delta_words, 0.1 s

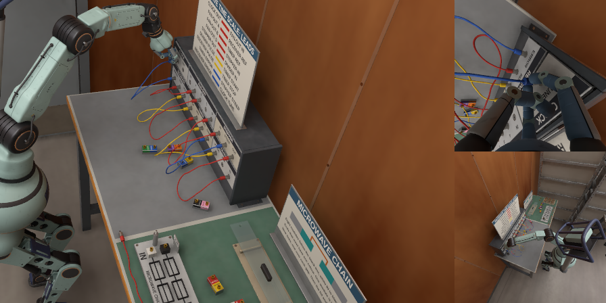R -39 1219 1802, 44 88 17, 83 -47 30, 17, tips 0 28 100, 10 0 142, -11 1 142. Base. Camera 1418, 11 68 72, 99 -16 0

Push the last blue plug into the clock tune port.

R right 6 away 3 tipaway 0 close 3t500500501i481499489m518498489 B500500500
